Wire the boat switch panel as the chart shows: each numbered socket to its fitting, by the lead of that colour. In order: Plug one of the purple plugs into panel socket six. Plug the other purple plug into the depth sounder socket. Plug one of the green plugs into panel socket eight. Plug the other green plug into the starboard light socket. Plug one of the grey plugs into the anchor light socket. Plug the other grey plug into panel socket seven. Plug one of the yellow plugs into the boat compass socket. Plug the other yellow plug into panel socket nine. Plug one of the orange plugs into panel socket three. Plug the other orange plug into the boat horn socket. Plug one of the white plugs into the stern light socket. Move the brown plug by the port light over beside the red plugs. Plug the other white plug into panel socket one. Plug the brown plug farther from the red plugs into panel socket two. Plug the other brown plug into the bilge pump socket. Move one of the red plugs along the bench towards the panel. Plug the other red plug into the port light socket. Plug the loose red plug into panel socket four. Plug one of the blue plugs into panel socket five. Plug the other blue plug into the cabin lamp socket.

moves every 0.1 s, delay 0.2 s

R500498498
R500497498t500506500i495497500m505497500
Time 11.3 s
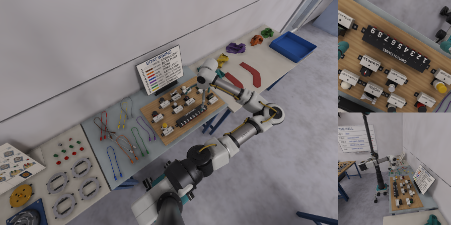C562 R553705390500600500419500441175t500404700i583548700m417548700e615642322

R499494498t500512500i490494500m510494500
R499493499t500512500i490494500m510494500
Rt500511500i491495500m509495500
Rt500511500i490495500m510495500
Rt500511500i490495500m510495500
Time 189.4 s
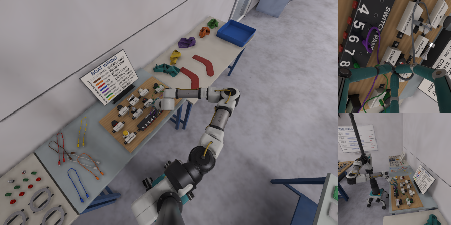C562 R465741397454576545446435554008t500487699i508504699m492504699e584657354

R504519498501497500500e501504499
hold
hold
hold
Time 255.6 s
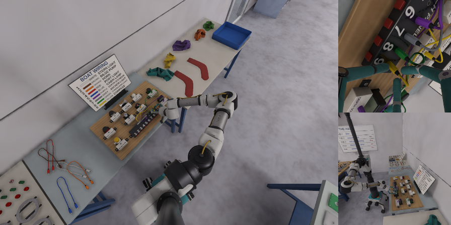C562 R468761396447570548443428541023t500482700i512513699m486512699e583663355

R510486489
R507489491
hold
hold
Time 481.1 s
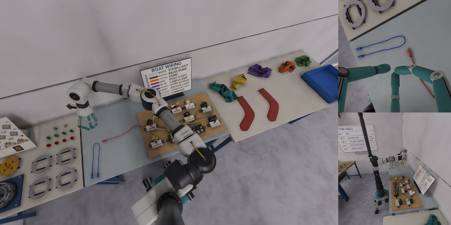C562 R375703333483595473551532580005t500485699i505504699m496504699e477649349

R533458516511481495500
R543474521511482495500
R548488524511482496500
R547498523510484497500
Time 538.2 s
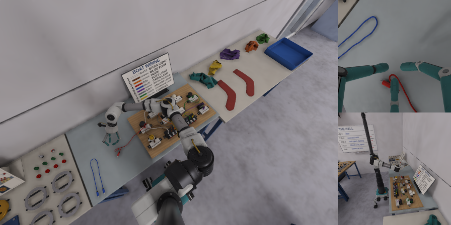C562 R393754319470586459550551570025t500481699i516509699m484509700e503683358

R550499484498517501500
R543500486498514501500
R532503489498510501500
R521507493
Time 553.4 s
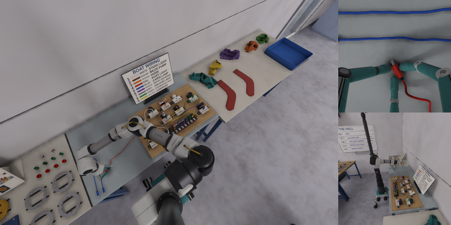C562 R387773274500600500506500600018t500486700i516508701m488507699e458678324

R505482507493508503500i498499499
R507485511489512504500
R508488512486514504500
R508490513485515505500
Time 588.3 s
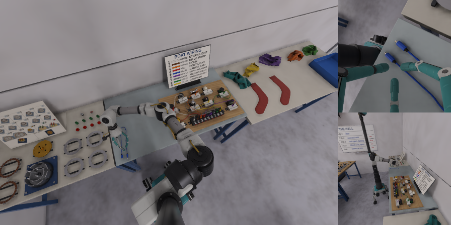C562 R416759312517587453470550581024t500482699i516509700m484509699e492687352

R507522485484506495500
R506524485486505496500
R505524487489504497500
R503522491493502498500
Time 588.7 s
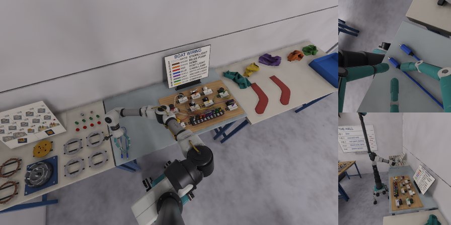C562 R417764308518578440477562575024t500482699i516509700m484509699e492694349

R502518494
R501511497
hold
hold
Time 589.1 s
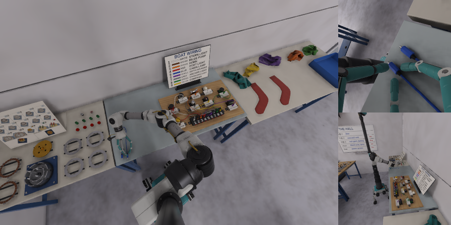C562 R419772304519571432481571568024t500482699i516509700m484509699e492700345

Rm500503501
Ri500504501
Rm499504501
Rt500505500i486495497m513496498
hold
Ri490496498m511496498
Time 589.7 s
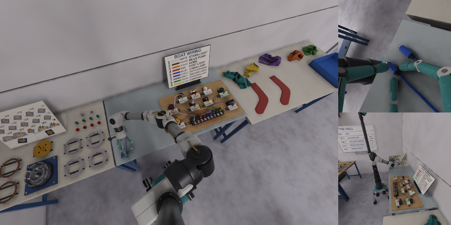C562 R419772304518571432481571568022t500482699i516507699m485507699e492701344

Ri493499498m507498498
Rm507499498
Rt500501500i491499498
hold
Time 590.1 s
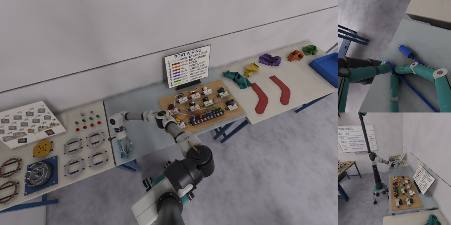C562 R419773304519571432481571568008t500486700i508504698m492504698e492701344

hold
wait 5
R500498498
R500497498
R500494499
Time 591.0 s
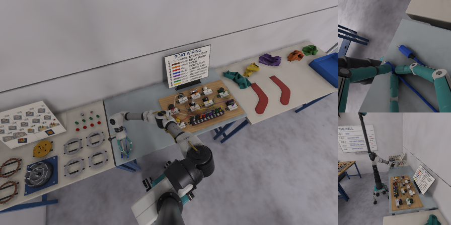C562 R419773304519571432481571568008t500487700i507503698m491504698e492701344

R500490499
R500486499
hold
R500493499
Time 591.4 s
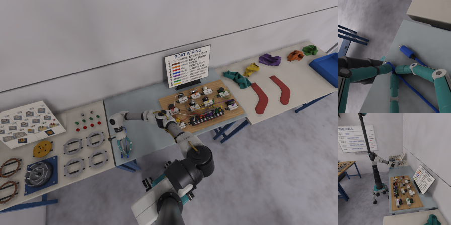C562 R419772304519571432481571568007t500487700i507504698m491504699e492700345

hold
hold
hold
R499487498501500500500
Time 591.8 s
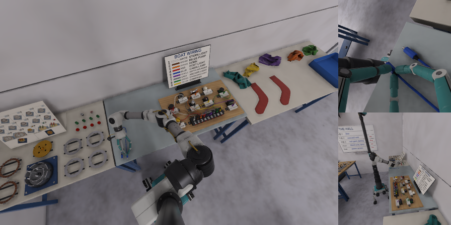C562 R419769304519571432481571568007t500487700i507504698m491504699e493699346

R499473498503499501500
R499456497507497502500
R500446496512495503500
R500437496516493505500
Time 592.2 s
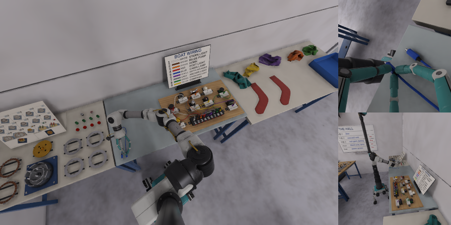C562 R419764304518572433481569569007t500487700i507504698m491504699e493698347

R502432497519492506500e499450521
R504430501520492507500
R508432507520492507500
R515442520519492507500
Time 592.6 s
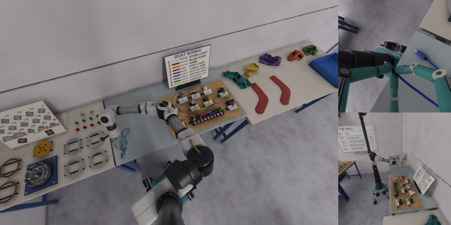C562 R419744304518584450471554579007t500487700i507504698m491504699e494686353

R523455532519491508500
R529475543518491508500
R532492547518491509500
R530503546516492508500
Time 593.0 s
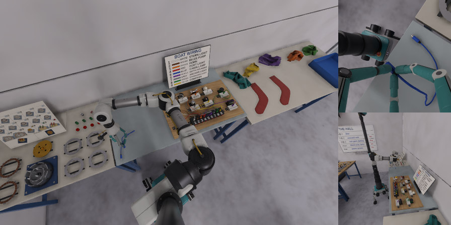C562 R424726314513595472459531586007t500487700i507504698m491504699e498668360

R525506539514494507500
R516504525509496504500
hold
hold
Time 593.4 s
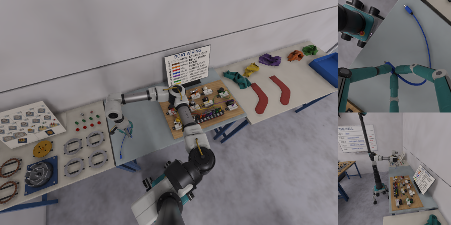C562 R433727330505599491449511586007t500487700i507504698m491504699e511663366

hold
R500499498
hold
B499499497
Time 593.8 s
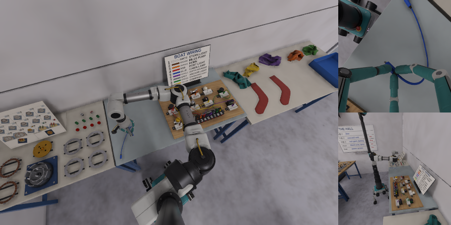C562 R434728332504600493448508585007t500487700i507504698m491504699e514662366

B497493486
B493484471
B489474456
B485467444
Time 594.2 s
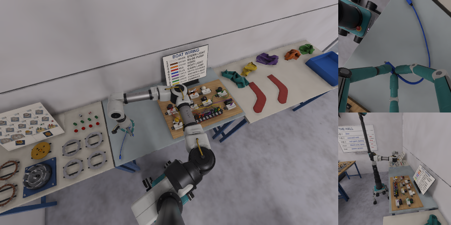C562 R435728333505600493448508585007t500487700i507504698m491504699e514662367

R506499502 B482461434
B480459427
B479458424
B479460425
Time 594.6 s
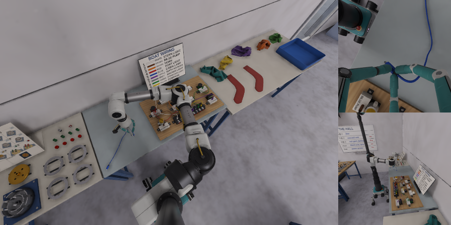C562 R436728333505600493448508585007t500487700i507504698m491504699e518662368

B481462430
B483467438
B487472449
B490480462
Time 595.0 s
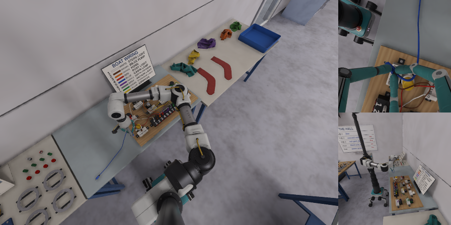C562 R434728332504600493448508585007t500487700i507504698m491504699e508662366

B495488478
hold
hold
hold
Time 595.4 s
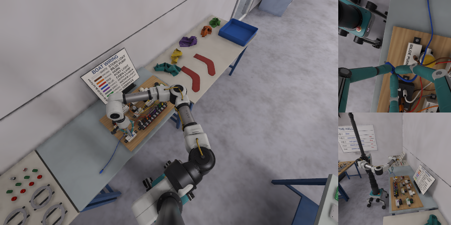C562 R432728331504600493448508585007t500487700i507504698m491504699e510662365

hold
hold
hold
hold
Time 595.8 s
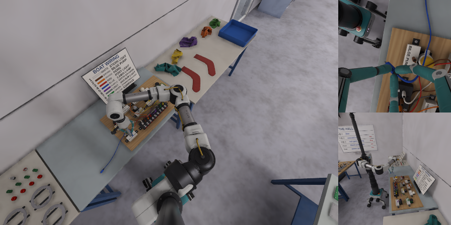C562 R434728332505600493448508585007t500487700i507504698m491504699e513662366

hold
hold
hold
R508502510504498503500
R517504523509496505500
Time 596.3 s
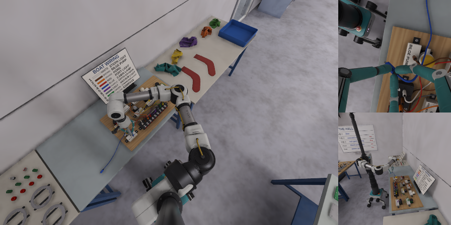C562 R434728332504600493448508585007t500487700i507504698m491504699e514662366

R527507537514494508500
R532509544516492510500
R534510548517491512500
R535511550517491513500
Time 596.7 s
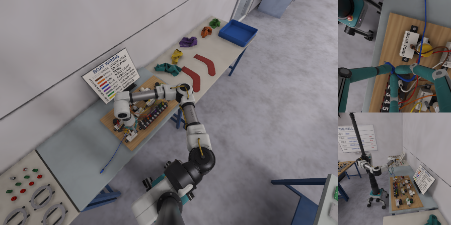C562 R438729339500600501445499584007t500487700i507504698m491504699e522661368

R535511550517491513500
R535512550517491513500
R535512550517491514500
R535513550517492514500
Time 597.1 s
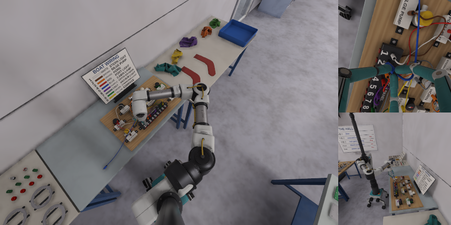C562 R450734360482596522438472573007t500487700i507504698m491504699e545661368

R535518549516492515500
R533524546515492515500
R527532537514492514500
R520536527513493513500
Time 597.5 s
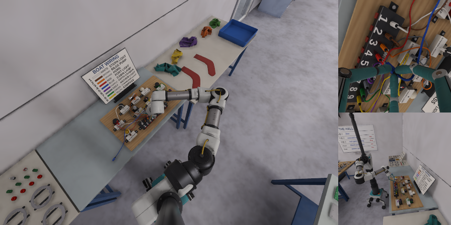C562 R460739379464586536438449560007t500487700i507504698m491504699e570662362

R511535513509494510500
R506530504506496506500
R502519499503498503500
hold
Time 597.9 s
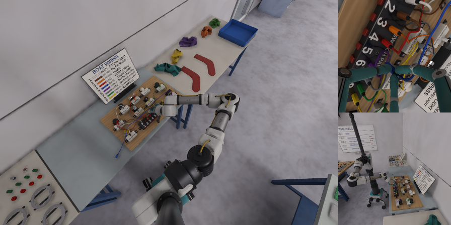C562 R465750388449574543442433547007t500487700i507503698m491504699e585665353

hold
hold
hold
hold
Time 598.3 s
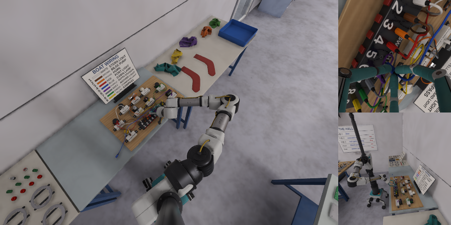C562 R465753388447573544443431545007t500487700i507503698m491504699e586667352

hold
R500498500
hold
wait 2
R500503496500500501500
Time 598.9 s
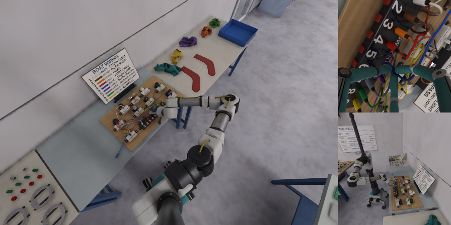C562 R465753389447573544443431545007t500487700i507503698m491504699e586667352

R500507494500500502500
R500509494
R500507497
R500506498
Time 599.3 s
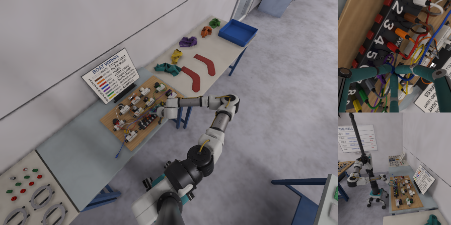C562 R465754388447572544444431546007t500487700i507503698m491504699e586667352

R500506498
R500506498
R501505498
R501505498
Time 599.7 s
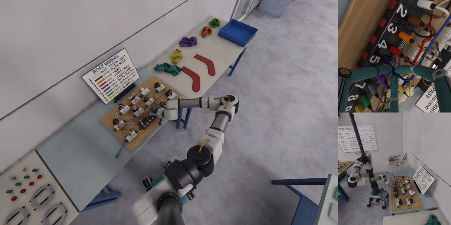C562 R465757388446572544444430545007t500487700i507503698m491504699e586668352

hold
Ri492496497m508496497
hold
R500502499
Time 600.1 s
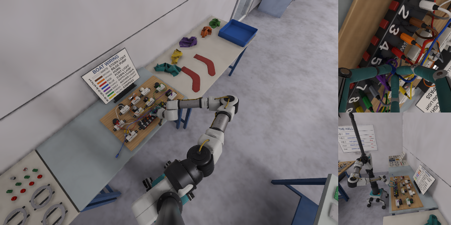C562 R465758388446571544445430545009t500487699i507506699m491506699e586669352

hold
R501503499
R501505498
R502508497
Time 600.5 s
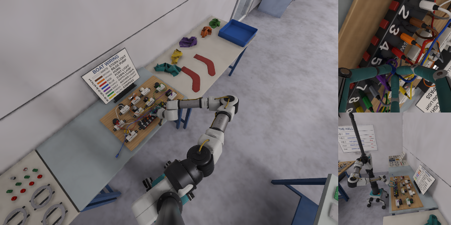C562 R465758388446571544445430545009t500487700i507506698m491506699e586669353

R503511497
R503514497e499500501
R503516497e498502501
R503516497
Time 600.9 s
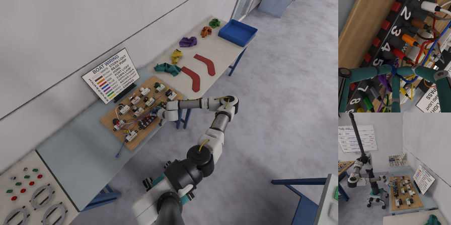C562 R466759388445571544445430545011t500488699i507508699m491509699e586669353

Rt500499500
hold
hold
R499501501t500496500i507498501m495496501
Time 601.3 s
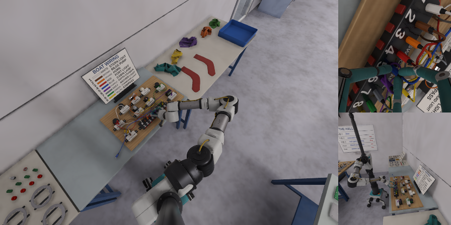C562 R466761388445570545445429544014t500488699i507511699m491512699e586669353

R497494503t500493500i511499501m491497501
R497493504t500492500i512498501m490497501
Rt500493501i509499501m492498501
Ri506499501m494500501
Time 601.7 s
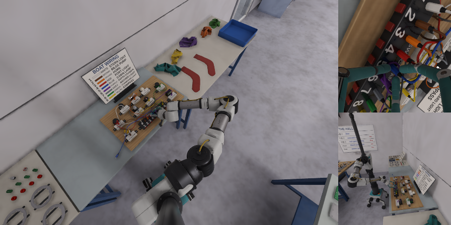C562 R466760388446571544445430545020t500484699i514509699m487508699e586669353

Rt500498500i501500500m499500500
Rt500505499i492498498m507498498
R500497498t500510497i486495496m513495496
R502495496t500513497i484493495m515494495
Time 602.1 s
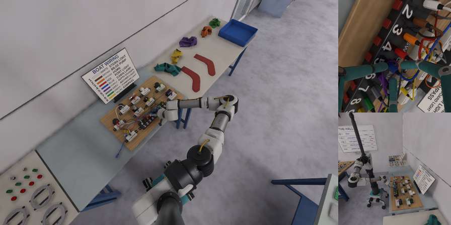C562 R466759388446572544444430545026t500479699i519508700m484506699e585668353

R505491494t500508498i490496497m509496497
R508488492t500493503i508506503m489508504
R510486491i512509504m486510505
R507489492i510506503m489507503
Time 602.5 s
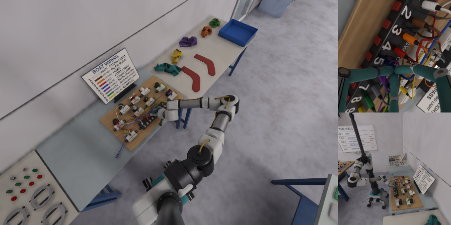C562 R467758387446572544444430545001t500491697i506502696m496502696e586668352

Rt500498500
Ri499499500
Rm501499500
hold
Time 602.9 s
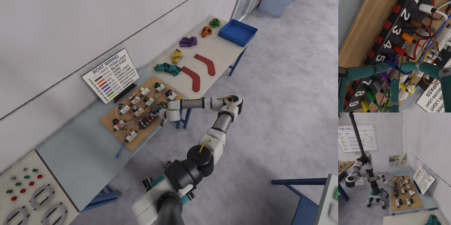C562 R469755385446572544444430545025t500482700i517510700m483510699e589666350

hold
R500487498
R499476498499502499500
R497463495496506495500
R494460489493511492500
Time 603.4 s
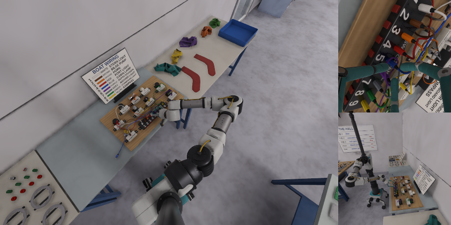C562 R469753385446572544444430546024t500481699i516509700m484509700e590665350

R489464478490514490500
R486473469489516489500
R484484462488515489500e455499526
R485491462489514490500e454502523
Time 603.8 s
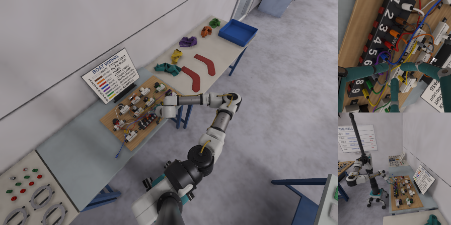C562 R468741381458580543445439558024t500481699i516509700m484509700e586663353

R489496472492510493500e467502515
Re485501507
hold
hold
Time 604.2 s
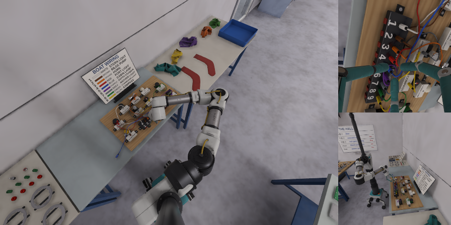C562 R465739370472588539449452571024t500481699i516509700m484509700e571664361

hold
hold
B503502500
B510510500
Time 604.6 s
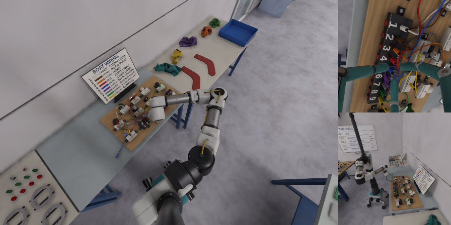C562 R465739369473588538450453573024t500481699i516509700m484509700e570663362

B521522499
B531533499
B539540499
B541543499
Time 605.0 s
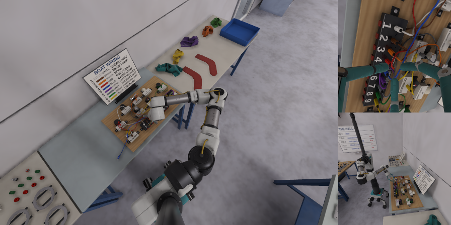C562 R462739368473588538450453573024t500481699i516509700m484509700e567663360

B540541499
B535535500
B526525500
B515514500
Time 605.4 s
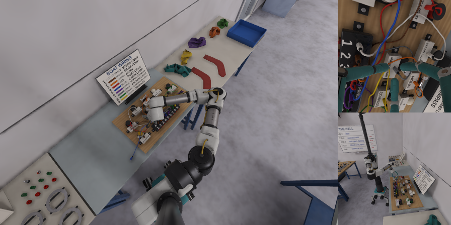C562 R464739369474588539449453573024t500481699i516509700m484509700e571663362

hold
hold
hold
hold
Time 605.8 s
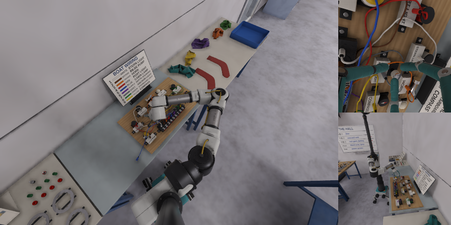C562 R467739371474588539450453573024t500481699i516509700m484509700e574663363

hold
hold
hold
hold
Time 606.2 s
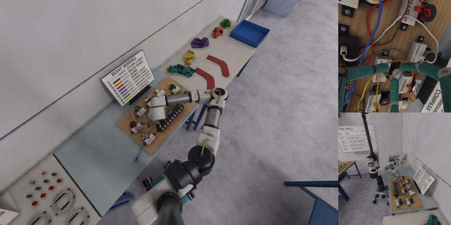C562 R465739369473588538450453573024t500481699i516509700m484509700e570663361

hold
hold
R495498486496505497500
R489498473491511495500
R483497462487515493500
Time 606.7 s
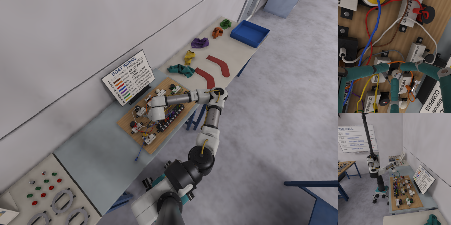C562 R465739369473588538450453573024t500481699i516509700m484509700e569663362

R482498459486517492500
R483497458485517492500
R484498458485517493500
R484498459484517494500
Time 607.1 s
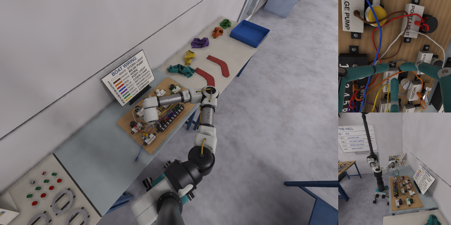C562 R461739359484594530459466584024t500481699i516509700m484509700e556665365

R484499459484517495500
R485498459483517496500
R485499459483517497500
R486499459483518498500
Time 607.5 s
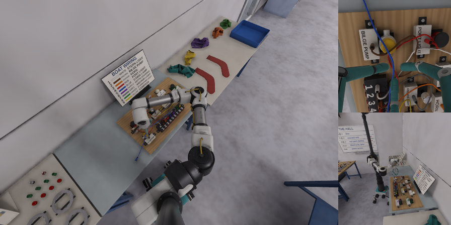C562 R457739344496599514475485596024t500481699i516509700m484509700e541668367

R486500460483518499500
R486500460483517500500
R487502460483517501500
R487506460484517502500
